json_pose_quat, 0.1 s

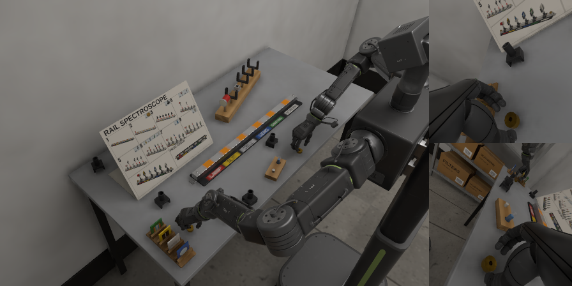R 353 -67 37, 1 0 -100, 26 97 0, 37, tips 13 14 104, 20 64 105, 5 64 105, -9 34 55, -18 33 50. L 425 516 37, 0 0 -100, -87 -50 0, 37, tips 13 -14 104, 20 -64 105, 5 -64 105, -8 -33 56, -18 -33 50. Base. Camera -100 952 1113, 48 -52 -71, -73 -68 -1
{"right": {"position": [0.353, -0.067, 0.037], "rotation": [0.003, 0.131, 0.991, 0.002], "gripper": 0.037, "thumb": [0.013, 0.014, 0.104], "index": [0.020, 0.064, 0.105], "middle": [0.005, 0.064, 0.105], "ring": [-0.009, 0.034, 0.055], "little": [-0.018, 0.033, 0.050]}, "left": {"position": [0.425, 0.516, 0.037], "rotation": [0.000, 0.865, -0.501, -0.001], "gripper": 0.037, "thumb": [0.013, -0.014, 0.104], "index": [0.020, -0.064, 0.105], "middle": [0.005, -0.064, 0.105], "ring": [-0.008, -0.033, 0.056], "little": [-0.018, -0.033, 0.050]}, "base": [0.000, 0.000, 0.000]}

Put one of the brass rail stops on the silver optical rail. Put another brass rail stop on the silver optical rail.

{"right": {"position": [0.353, -0.065, 0.026], "middle": [0.005, 0.064, 0.106], "little": [-0.018, 0.032, 0.051]}, "left": {"position": [0.426, 0.517, 0.026], "middle": [0.005, -0.064, 0.106]}}
